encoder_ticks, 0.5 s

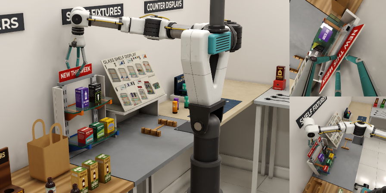R joints 91 9 -79 51 78 -93 36, 778 -78 379, 13 1 -99, 99 7 13, 0, tips 0 -8 199, 4 4 199, -4 4 198. Torso joints 493. Base. Camera -739 1393 837, 57 -77 -27, -80 -59 -1
3078,2155,1151,2625,2941,993,2463,0,0,-8,199,4,4,199,-4,4,198,493,0,0,2048

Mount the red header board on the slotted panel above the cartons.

3077,2156,1150,2626,2940,995,2463,2,0,-9,199,5,4,199,-5,4,198,493,0,0,2048
